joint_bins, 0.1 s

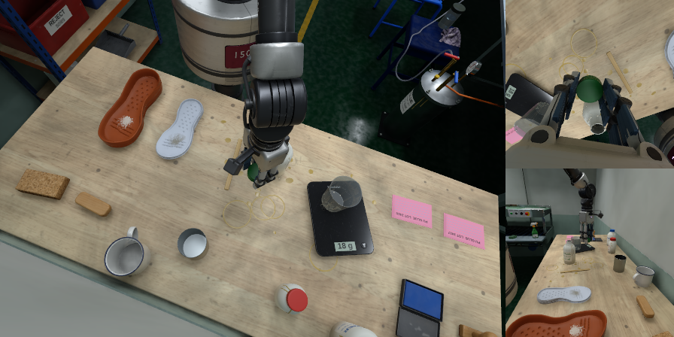R joints 16 47 87 0 45 -111, 555 -152 1081, 1 -1 -100, -100 -9 -1, 43. Torso joints 245. Camera 746 -308 1650, -32 24 -92, 41 91 9

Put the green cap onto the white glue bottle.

122 118 142 128 123 95 71 128
